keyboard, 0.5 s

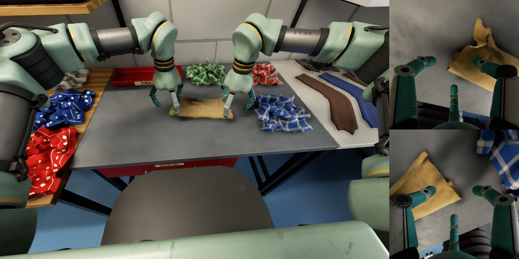R 142 379 411, 0 100 0, 46 0 -89, 80, tips 0 -48 146, 42 24 147, -42 24 147. L -91 379 426, 0 100 0, 54 0 84, 80, tips 0 48 147, 41 -24 147, -41 -24 147. Base. Head -5 51. Camera 1207, 0 78 62, 100 0 0

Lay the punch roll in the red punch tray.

R> d3 f26 w5 q2 L> a2 f26 w2 q1
